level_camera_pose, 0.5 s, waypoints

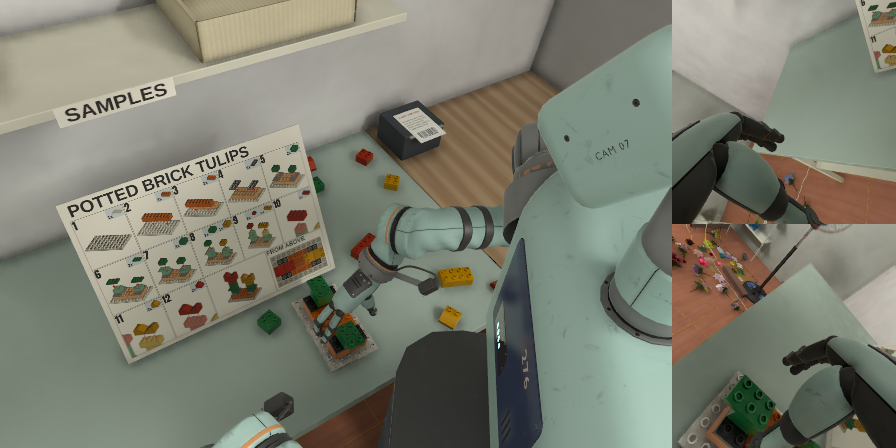R 53 785 467, 0 100 0, -87 0 -49, 81, tips 13 -10 103, 20 89 104, 5 89 105. L -138 616 154, 0 100 0, 99 0 -16, 81, tips 13 10 103, 18 -89 104, 3 -90 105. Base. Camera 1630, 3 75 66, 100 -4 0
R513696367500600500413500451081t500500500i500500500m500500500 L466654288500600500599500484081t500500500i500500500m500500500 B500500500

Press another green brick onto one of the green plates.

R499691372500600500421500439047t500521501i500479501m500479500
